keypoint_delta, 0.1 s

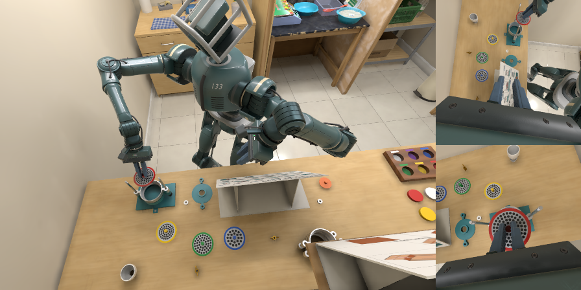R -366 784 392, 4 87 -50, -99 -2 -10, 12. L 41 547 323, -48 87 4, 6 -1 100, 20. Base. Camera 983, -5 83 56, 100 6 0

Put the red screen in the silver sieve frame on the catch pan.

R501512493488500499512500502 B500500500
